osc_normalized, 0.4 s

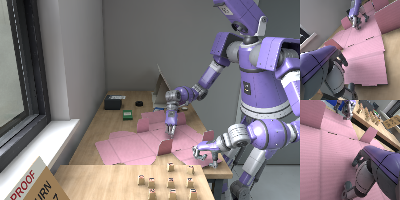R 451 -53 -1, 0 0 -100, 49 87 0, 29, tips 16 16 107, 16 77 107, 6 44 74, -10 40 66. L 439 238 10, 9 -11 -99, -55 82 -14, 32, tips 14 -14 108, 16 -78 108, 6 -44 74, -10 -40 66. Base. Camera 946 967 569, -32 -90 -31, -95 33 2

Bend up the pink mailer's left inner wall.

[0.000, 0.000, 0.000, 0.000, 0.000, 0.000, 0.37, 0.000, 0.000, 0.000, 0.000, 0.000, 0.000, 0.000, 0.000, 0.000, 0.000, 0.000, 0.000, 0.011, -0.074, 0.174, -0.147, -0.002, -0.006, 0.43, 0.015, -0.013, -0.004, 0.000, 0.000, 0.000, 0.000, 0.000, 0.000, 0.000, 0.000, 0.000, 0.000, 0.000, 0.000]
